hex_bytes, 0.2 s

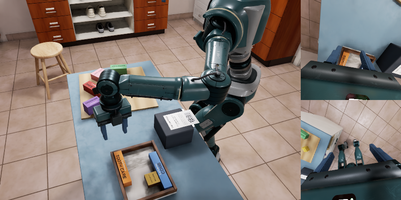R 103 395 1309, 0 100 0, 47 0 88, 110. L -111 609 540, 0 100 -1, 89 0 45, 59. Base. Camera 1560, 1 65 76, 100 -1 0

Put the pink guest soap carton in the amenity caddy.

800800800800800800000A568677F57F380B75D5AC800800800
